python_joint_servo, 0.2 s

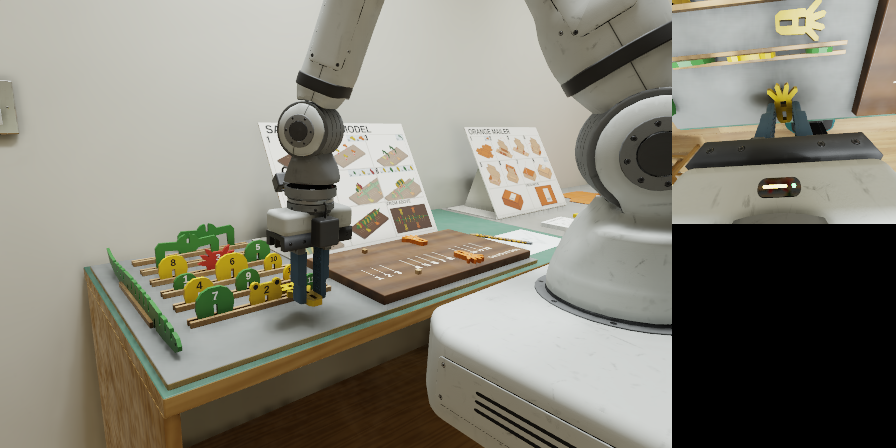R joints -30 26 135 0 19 31, 380 183 50, 0 0 -100, -1 -100 0, 22. Torso joints 546. Base. Camera -97 521 293, 76 -61 -24, -62 -78 2
arm.servo_j([-0.521, 0.451, 2.350, -0.007, 0.339, 0.543])
arm.gripper.move(0.022)
torso.move(0.546)
base.move(0.000, 0.000, 0.000)

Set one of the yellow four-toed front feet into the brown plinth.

arm.servo_j([-0.440, 0.384, 2.340, -0.005, 0.418, 0.459])
arm.gripper.move(0.000)
